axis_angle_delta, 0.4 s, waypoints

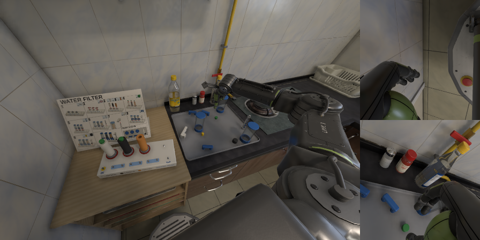R 553 -491 980, -1 0 -100, 83 -56 0, 40, tips 15 19 124, 23 74 126, 6 74 125, -10 40 66, -21 39 59. L 28 256 487, -76 -24 -61, -39 -59 71, 96, tips 15 12 123, 21 -106 124, 4 -106 125, -13 -107 122, -28 -104 102. Base. Head -25 45. Camera 95 -36 1444, 64 -30 -71, -42 -91 0

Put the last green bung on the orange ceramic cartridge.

right position: 0.3 -4.8 -7.6; rotation: -0.02 0.01 -1.00 14.7; gripper: 4.0; thumb: 0.0 0.0 0.0; index: 0.0 0.0 0.0; middle: 0.0 0.0 0.0; ring: 0.0 0.0 0.0; little: 0.1 0.0 -0.1
left position: 0.0 0.0 0.0
base: 0.0 0.0 0.0
head: 0.1 0.0
